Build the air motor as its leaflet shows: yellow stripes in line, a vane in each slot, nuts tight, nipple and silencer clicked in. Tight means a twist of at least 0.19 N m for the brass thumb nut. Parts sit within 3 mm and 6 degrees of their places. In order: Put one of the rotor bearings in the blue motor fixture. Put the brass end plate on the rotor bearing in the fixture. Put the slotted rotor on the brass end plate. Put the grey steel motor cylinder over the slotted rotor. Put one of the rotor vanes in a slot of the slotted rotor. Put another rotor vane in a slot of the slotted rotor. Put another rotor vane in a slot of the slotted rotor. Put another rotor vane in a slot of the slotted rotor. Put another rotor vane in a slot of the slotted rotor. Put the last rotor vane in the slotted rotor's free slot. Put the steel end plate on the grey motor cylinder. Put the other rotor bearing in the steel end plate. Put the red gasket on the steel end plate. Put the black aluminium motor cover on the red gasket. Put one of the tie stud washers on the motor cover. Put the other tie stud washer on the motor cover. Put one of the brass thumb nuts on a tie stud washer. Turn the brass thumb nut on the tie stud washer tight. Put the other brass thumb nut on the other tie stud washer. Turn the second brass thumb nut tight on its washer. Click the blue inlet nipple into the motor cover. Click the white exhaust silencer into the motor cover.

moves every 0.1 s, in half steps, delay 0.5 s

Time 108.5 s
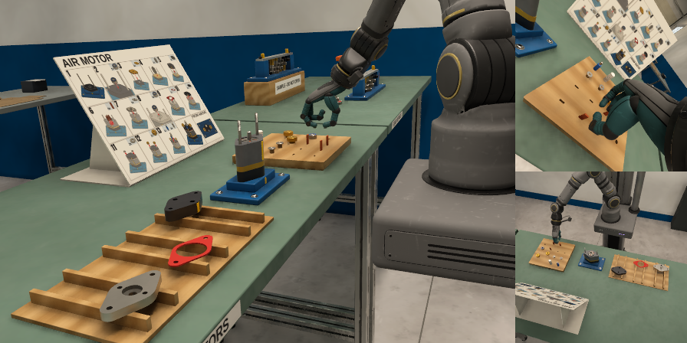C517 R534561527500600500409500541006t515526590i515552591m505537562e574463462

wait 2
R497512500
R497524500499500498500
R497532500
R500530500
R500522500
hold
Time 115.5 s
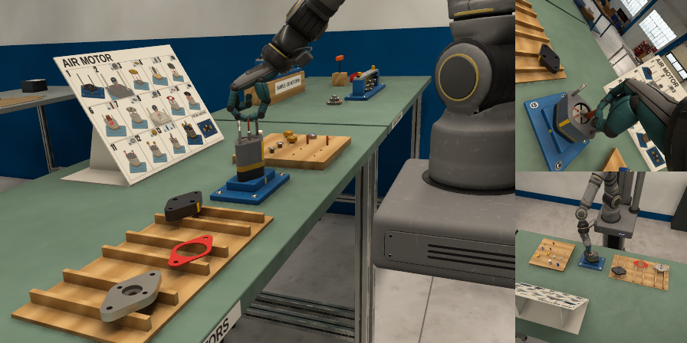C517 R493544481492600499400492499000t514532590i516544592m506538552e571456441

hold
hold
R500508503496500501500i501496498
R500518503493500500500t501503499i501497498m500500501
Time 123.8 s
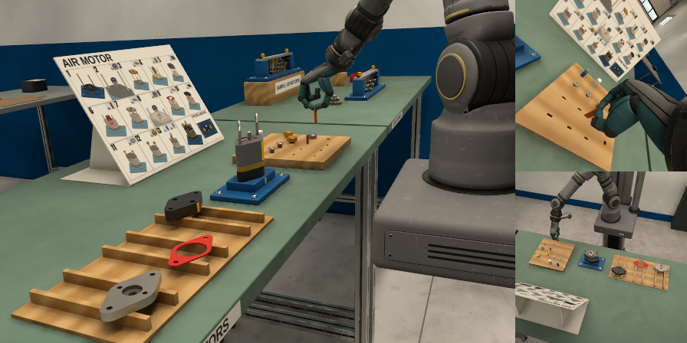C517 R527545523498600501416498555000t515532590i516544592m505537554e574457448

R397464369504540505500e486508418
R399484371505540504500
R414516392504534502500
R434544419502524503500
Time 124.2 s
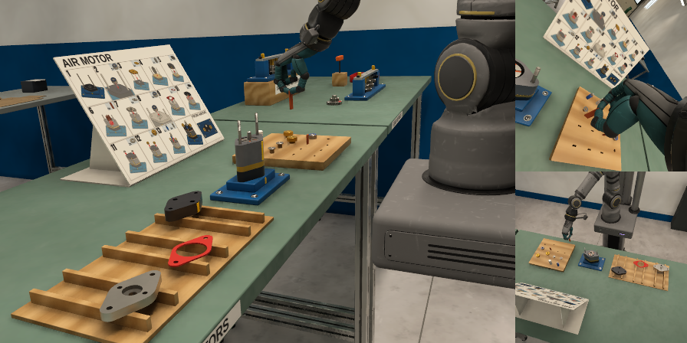C517 R510531500496600504431495572000t515532590i516544592m505537553e579454429

R460556453
R480556477500506503500
R491540492
hold
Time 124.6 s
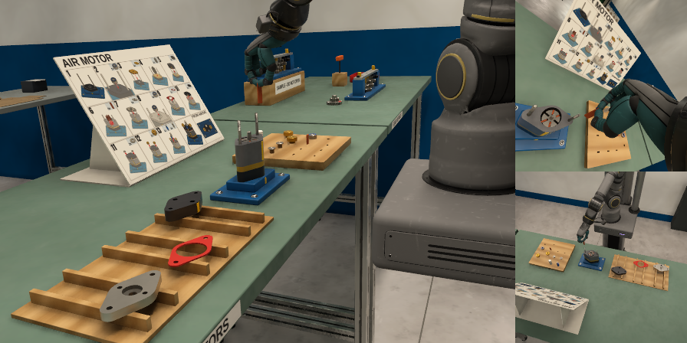C517 R496529481496600507447492584000t515532590i516544592m505537553e576455417

R497510500498500501500
R500502500
hold
hold
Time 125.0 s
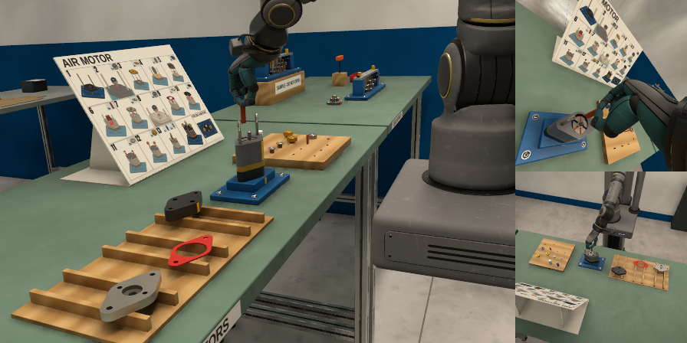C517 R492537476496600508451491586000t515532590i516544592m505537553e570456418

hold
hold
hold
R500500503
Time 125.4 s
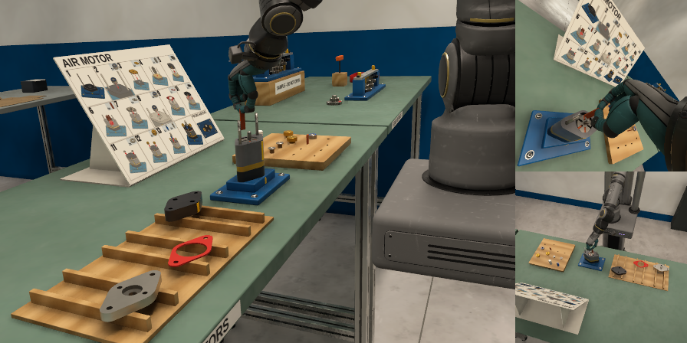C517 R492538476495600507450491586000t515532590i516544592m505537553e570456418

R501500504
hold
hold
R500500503
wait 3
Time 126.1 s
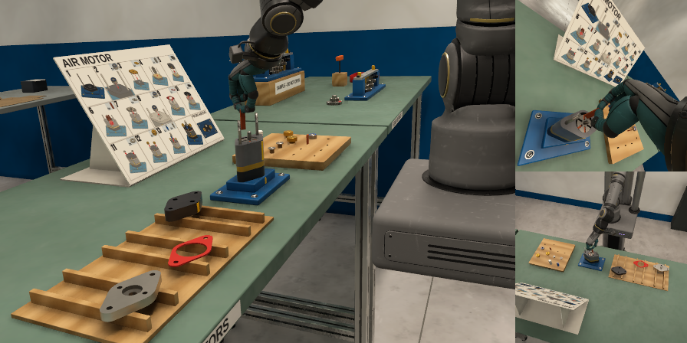C517 R492538476495600507450491586000t515532590i516544592m505537553e570456418

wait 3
R500504500499496498500
R499508498498492497500
R499516498
R499520496
R500522497
R499520498
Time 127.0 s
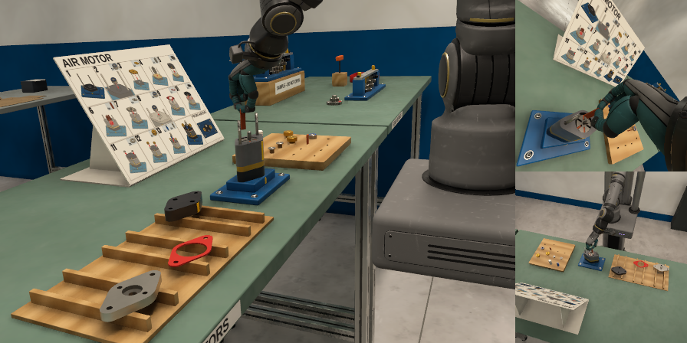C517 R492538476495600507450491586000t515532590i516544592m505537553e570456419

R500514503
R499510506t500504499i501495497m500501499
R499506506
R499506506
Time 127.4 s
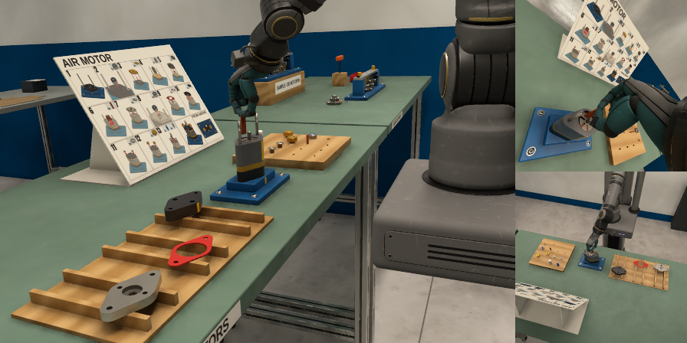C517 R492541476496600506447493585000t515532590i516544592m505537553e569456420

hold
R501506504
R500506503
R501508502
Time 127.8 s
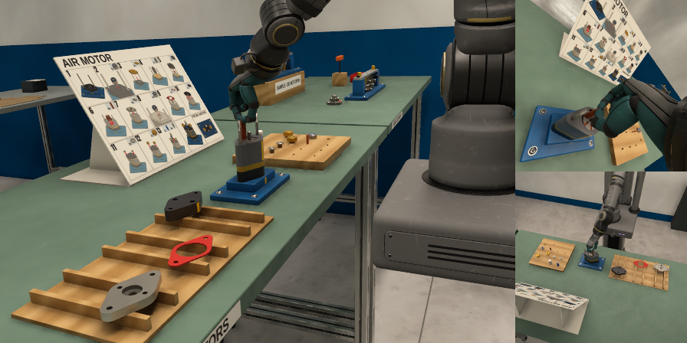C517 R492543476496600506447493585000t514532590i516544592m505538553e568456420

hold
hold
R500504500
hold
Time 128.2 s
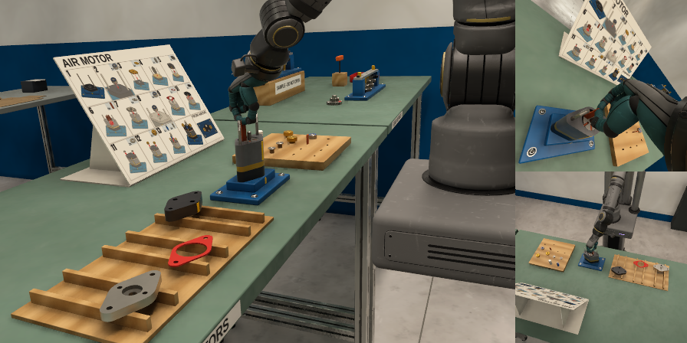C517 R492544476496600506447493585000t514532590i516544591m505538552e567456420

hold
hold
hold
hold
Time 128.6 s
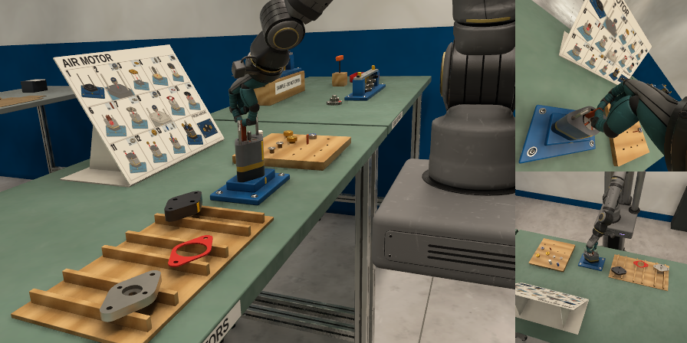C517 R492544476496600506447493585000t514532590i516544591m505538552e567456420

hold
R501500502
R501496502
R501492502
R501490502
R500490503
R498492501
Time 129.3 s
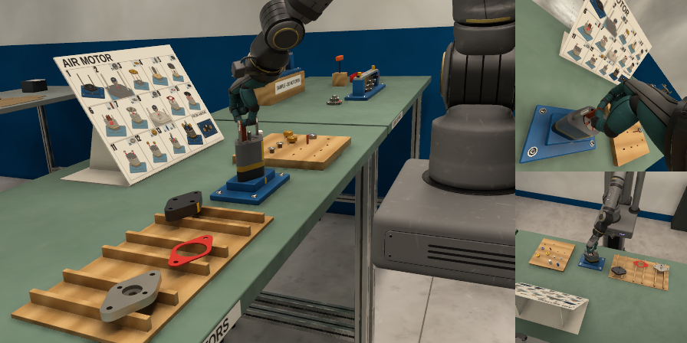C517 R492544476496600506447493585000t514532590i516544591m505538552e567456420

hold
hold
hold
hold
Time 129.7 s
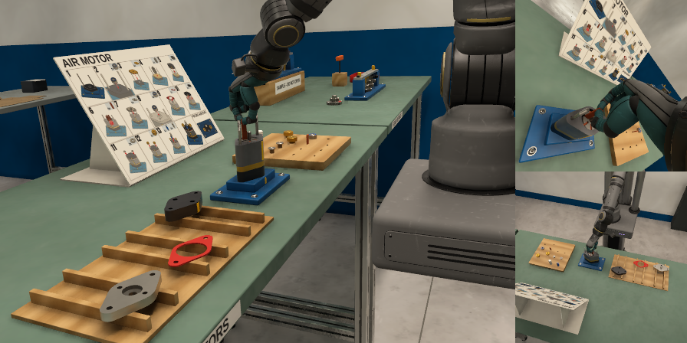C517 R492543476496600506447493585000t514532591i516544591m505538552e568456420

Rt502505497i501496498
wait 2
R500502500502504503500
R500504497504508505500
hold
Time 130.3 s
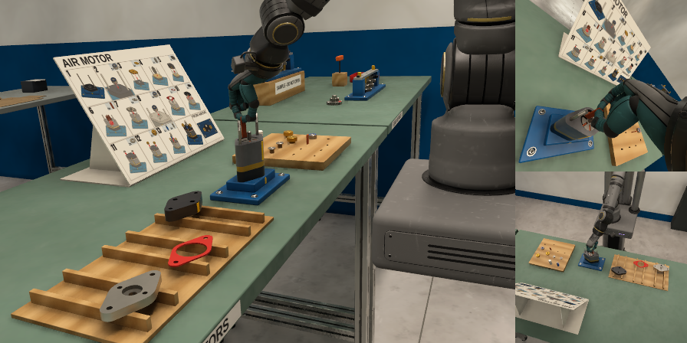C517 R492542476496600506447493585000t514532590i516544591m505538552e568456421

R500504500502504503500
R500504503
R499504506
R499504506
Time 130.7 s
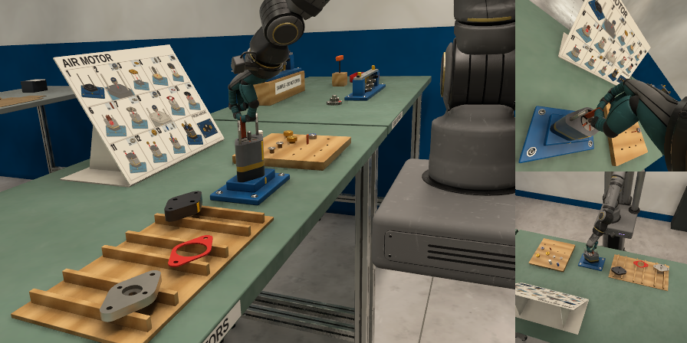C517 R492543476496600507448492585000t515532590i516544592m505538552e568456419

R499504506
R499506506
R501506504
R500506503
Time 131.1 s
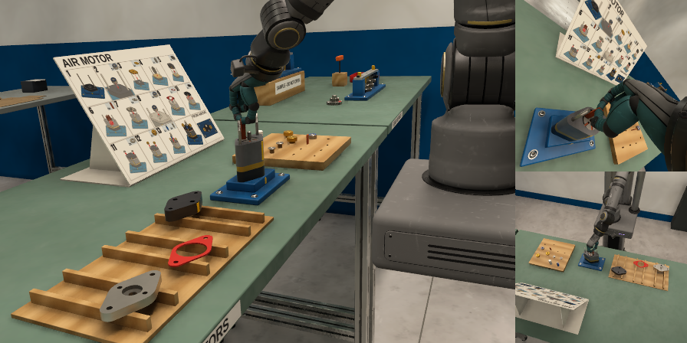C517 R492543476494599508451490586000t515532590i516544592m505538552e566457416

R500506500
hold
hold
hold
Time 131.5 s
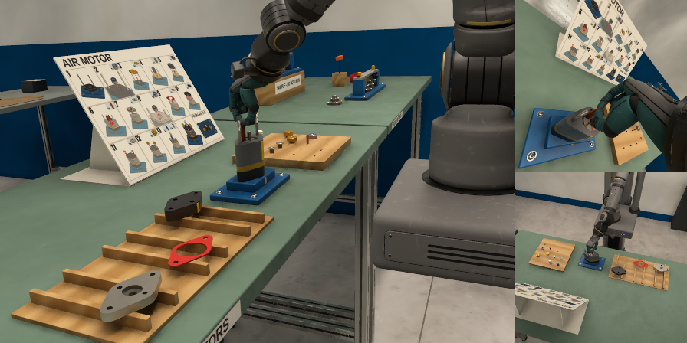C517 R492544476494599508451490586000t515532590i516544592m505538552e565457416

R501508502502500496500
R500516503504500495500
R498524501507500492500
R498528501506500491500
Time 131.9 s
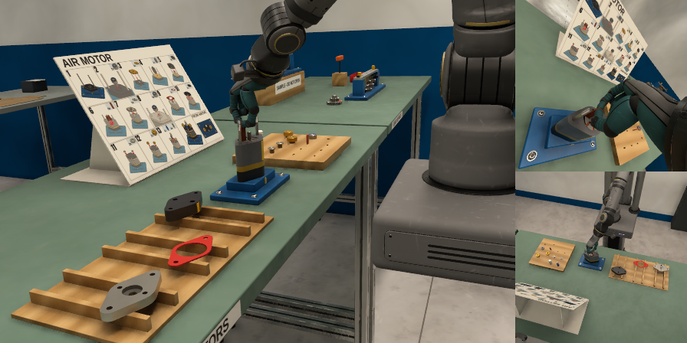C517 R492545476494599508451490586000t515532590i516544592m505538552e565458416

R500526500506500491500
R501520502
R501512502502500496500
hold
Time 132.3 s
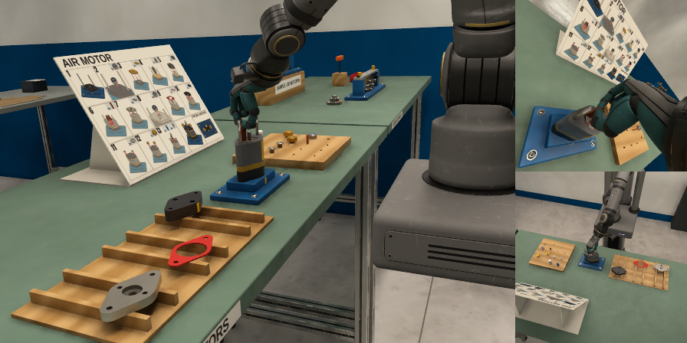C517 R492546476496599510450489586000t515532590i516544592m505538552e562459414

R500502503
hold
hold
hold
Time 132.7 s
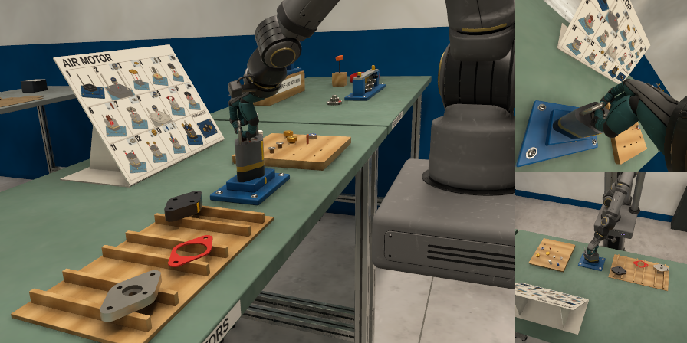C517 R492550476500599513450489586000t515532590i516544592m505538552e559461411

R500500500500494500500
R500500500500484500500
R502500499500470500500
R502500499500456500500
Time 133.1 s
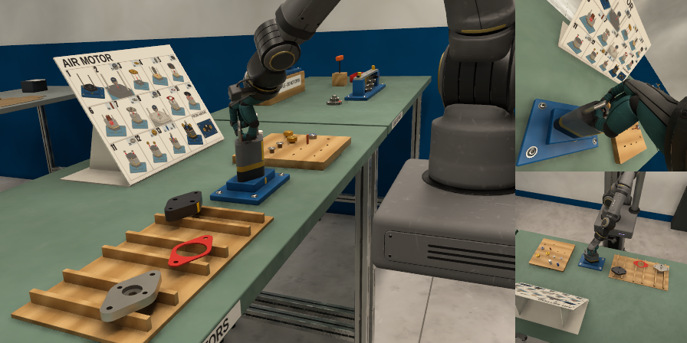C517 R492551477501599513450489586000t515532590i516544592m505538552e558461411

R503500498500442500500
R503500498500434500500
R506500498500434500500
R506502498500438500500
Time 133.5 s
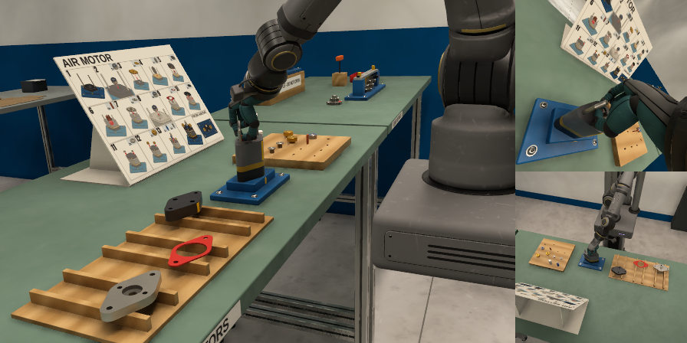C517 R492551476500599513444489582000t515532590i516544592m505538552e559460412

R504502499500450500500
R503500500498464501500
R500496500498478501500
R500496500
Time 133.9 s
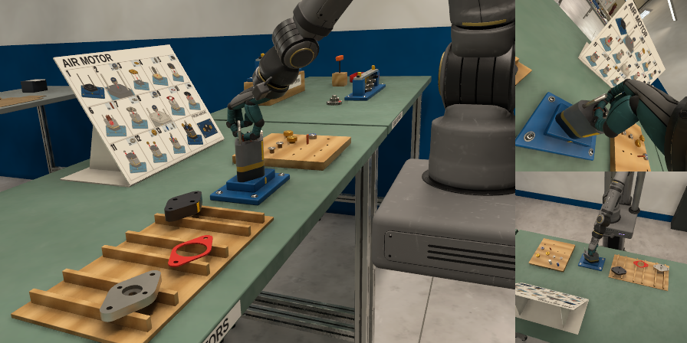C517 R492551476496599512420489559000t515532590i516544592m505538552e565457421

hold
hold
hold
hold
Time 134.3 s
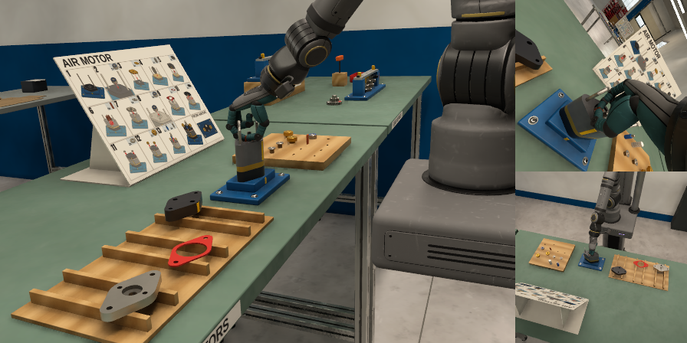C517 R493551475492599511408489538000t515532590i516544592m505538552e571455432

hold
Rt500502499i500498499
R501498502t500499500i500499500
R501496502i500501500
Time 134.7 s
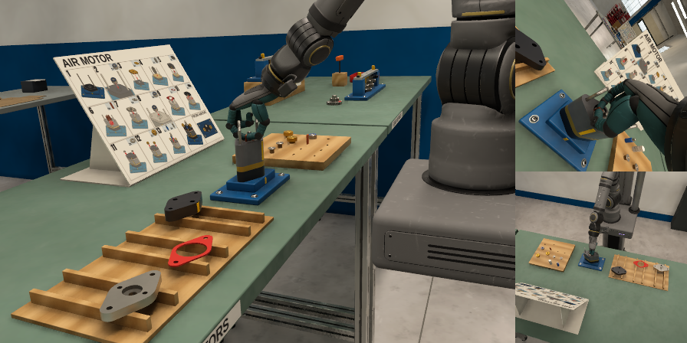C517 R493551475492599510408489537000t515532590i516544592m505538552e571455433

R500490503t500498500i500502500
R498466501t500498500i500503500e564504562
R498436501t500497500i500503500e608516604
R500400500t500496500i499506500m500499504
R503372500t500497500m500500505
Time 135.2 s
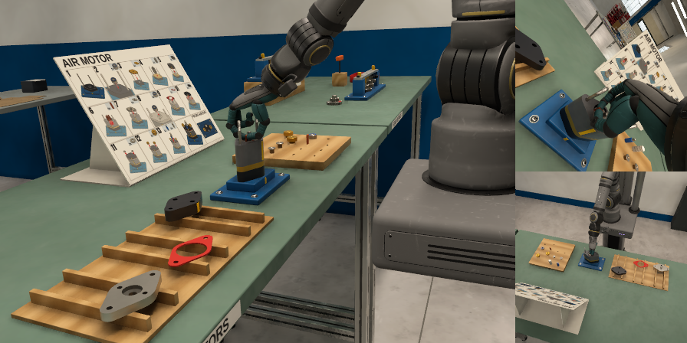C517 R493551475492599510408489537000t515531590i516545592m505538552e572455433

R503370500m500500505
R504386502m500500505
R501424502m500499504
R500458500m500499504
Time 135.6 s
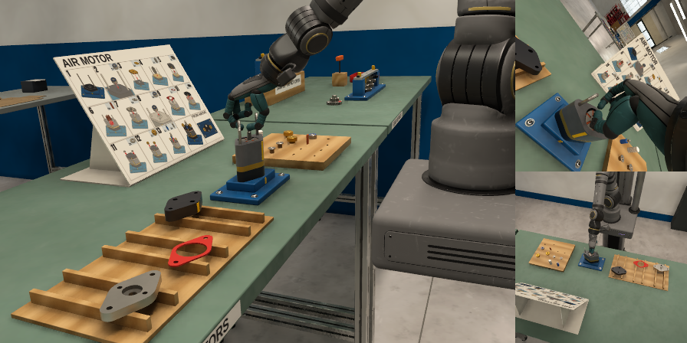C517 R493540475492599511408489537003t515528590i516550592m505538554e585457446

hold
hold
hold
hold
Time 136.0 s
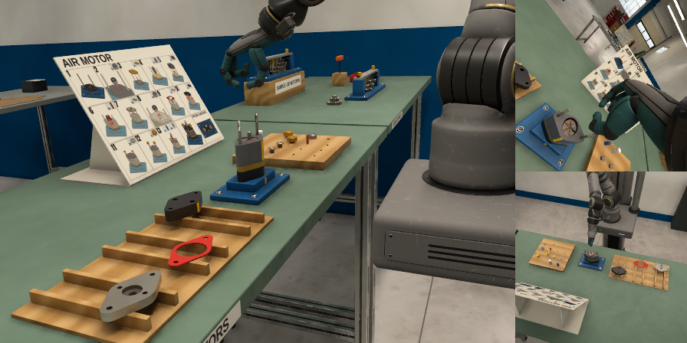C517 R493524475492599510408489537006t515526590i515552592m505537560e598463457

R500500503
R499504506499500498500
R501508514495500496500
R502514523491502494500e491498504
R504520535487502492500e485498504
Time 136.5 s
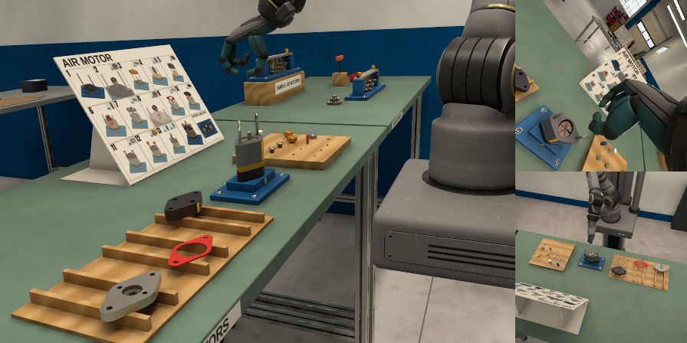C517 R493521475492599510408489537005t515526590i515552592m505537562e599464458

R506528545484504489500e479496506
R508532557482504489500e476498511
R510534570480504490500e472500513
R514534582480504493500e470500513
R517532597481506494500e467500512
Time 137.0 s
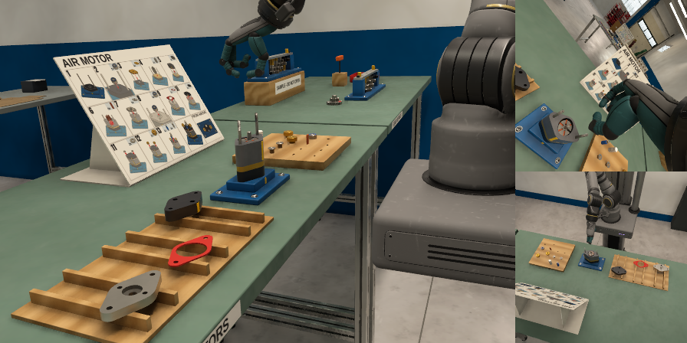C517 R494523477494600507408492537005t515526590i515552592m505537562e598464459

R521528609484508499500e466498511
R529520623490508503500e464498509
R538512631495510504500e464498505
R548506634501510504500e462498503
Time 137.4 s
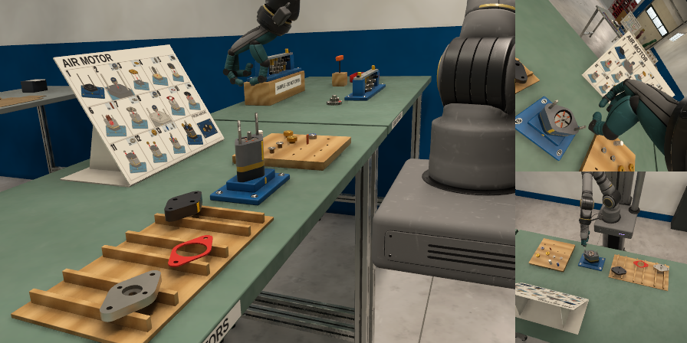C517 R495528486501600497408502540005t515526590i515552592m505537562e593464461

R557502630505510504500e463498500
R565500616506508501500e463498500
R570500600506504498500e464498499
R571498582504500495500e463498498
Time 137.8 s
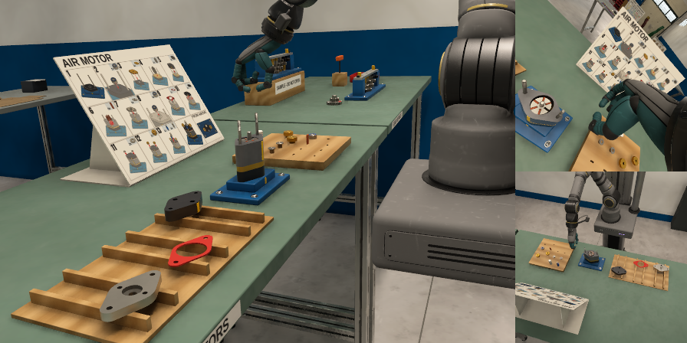C517 R499533503501599488410506543005t515526590i515552592m505537562e588464463

R568492567504498495500e465498496
R562482556504496495500e468498494
R556474548506496498500e472496493
R551466542507494500500e476496491
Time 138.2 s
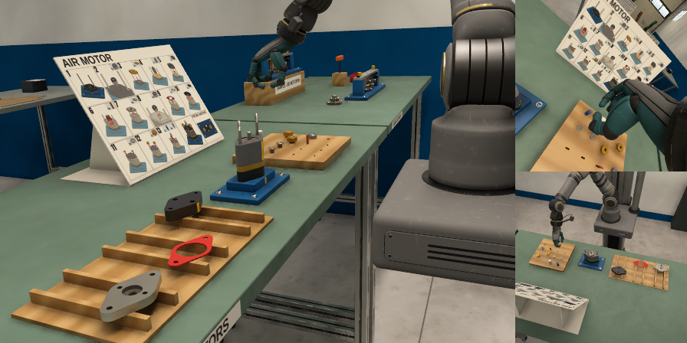C517 R508533524499599488412505547005t515526590i515552592m505537562e582464463

R543462538510494500500e480496490
R536460531511494502500e483496490
R529460526511494502500e486496491
R522466519510494503500e488498491
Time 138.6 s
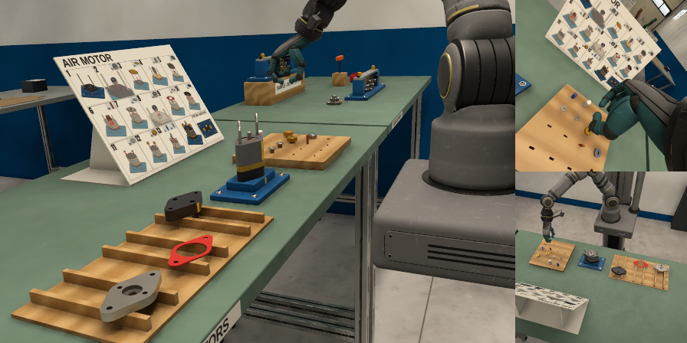C517 R520531536502600491411506546005t515526590i515552592m505537562e576463463

R515472514507496502500e491498494
R509482508
R505490506503500500500
hold
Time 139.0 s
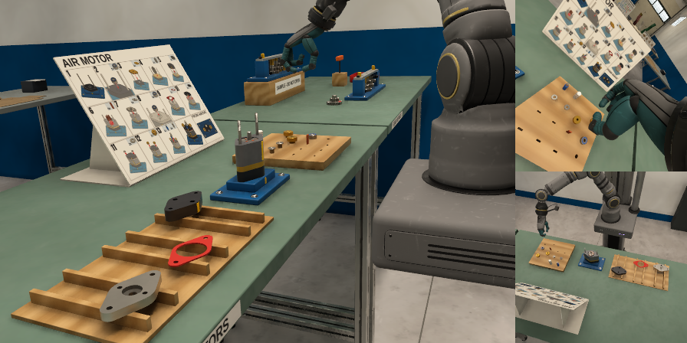C517 R525526541501600496410503544005t515526590i515552592m505537562e573463461

hold
hold
hold
hold
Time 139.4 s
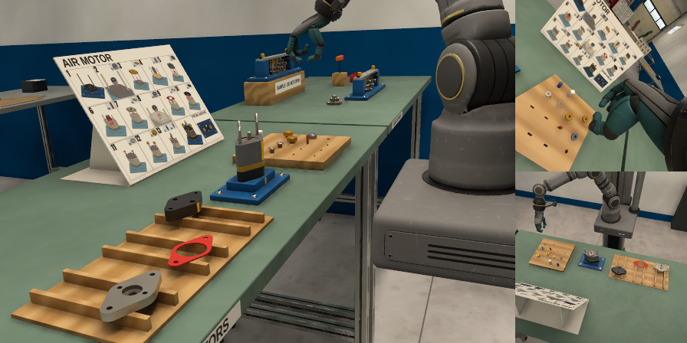C517 R528522543500600499409500542005t515526590i515552592m505537562e572462461

R499498498
hold
hold
R497500500
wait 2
R498530501
R498562501
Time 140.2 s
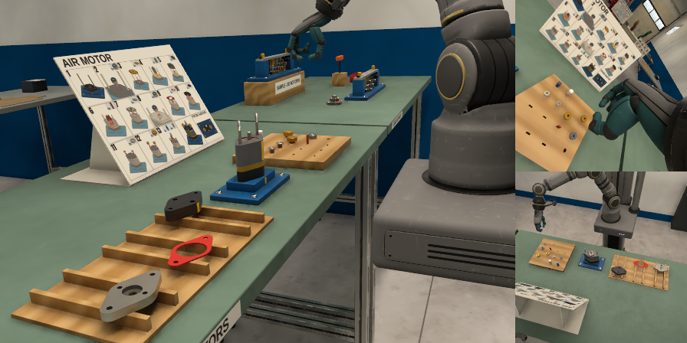C517 R528521543500600500409500542005t515526590i515552592m505537562e572462460

R500606503
R500638503
R500656503
R501656502
R500632500
R500602500
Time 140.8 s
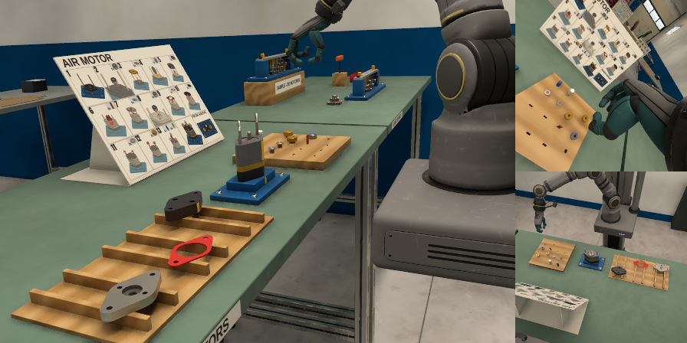C517 R528529543500600500409500542005t515526590i515552592m505537562e572463462

R499564498
hold
hold
hold
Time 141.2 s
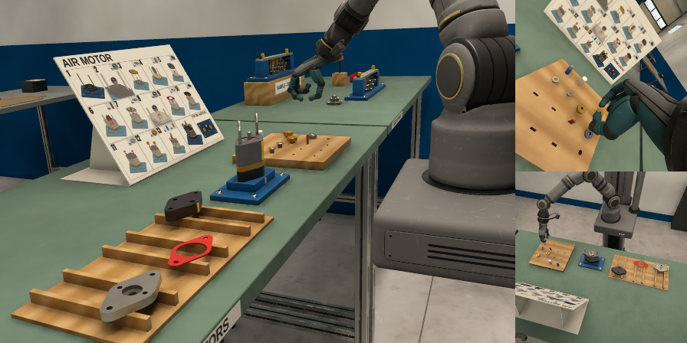C517 R528554544500600500409500542005t515526590i515552592m505537562e572469470

hold
hold
hold
hold
